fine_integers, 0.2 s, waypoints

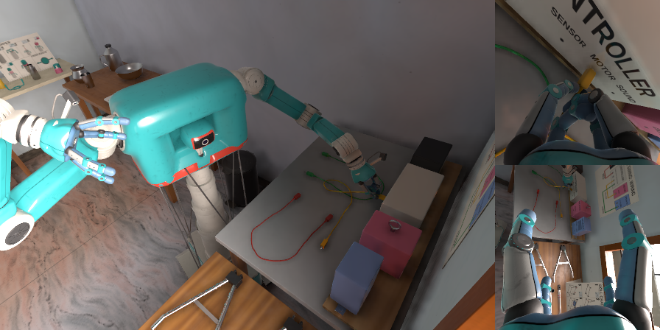R 336 -261 501, 38 76 -53, 92 -37 12, 126, tips 0 -73 123, 72 0 123, 0 72 123, -72 0 123. L 543 443 53, 64 17 -75, 72 20 67, 0, tips 0 -15 99, 6 0 123, 0 15 77, -9 0 125. Base. Camera 884 -272 834, -65 38 -65, 57 81 -10
33613,-26063,50137,-19519,-14137,-11868,12610,0,-7256,12322,7237,0,12328,0,7237,12328,-7239,0,12327,54277,44300,5300,15711,20569,7804,0,0,-1512,9866,624,0,12307,0,1459,7718,-944,0,12474,0,0,0

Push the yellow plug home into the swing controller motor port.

33831,-26048,50074,-19526,-14128,-11826,12610,0,-7253,12323,7235,0,12329,0,7235,12329,-7235,0,12329,55274,44352,5558,15581,20438,7913,0,0,-2351,8523,501,0,12308,0,1700,7890,-44,0,11974,-75,6,-3
